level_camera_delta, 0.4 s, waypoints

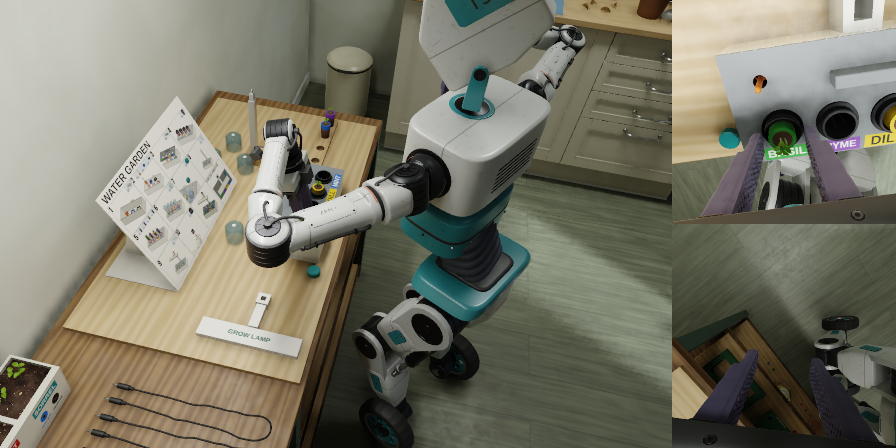R 405 957 1470, 0 100 0, 54 0 -84, 58. L -11 1031 1036, 25 97 -6, 22 0 98, 46. Base. Camera 1148, 4 71 70, 100 -6 0

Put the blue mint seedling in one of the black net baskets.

R474505502499499502508 L500478499500500500500 B500500500
